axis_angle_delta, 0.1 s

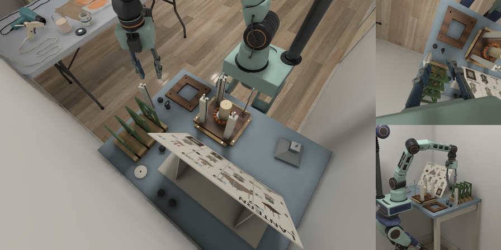R 432 -214 225, 0 2 -100, -60 80 1, 50. Base. Camera 692 203 698, -33 -33 -88, -63 78 -6

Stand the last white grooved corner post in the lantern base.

position: 2.6 -2.9 -1.4; rotation: -0.14 0.03 -0.99 8.1
base: 0.0 0.0 0.0
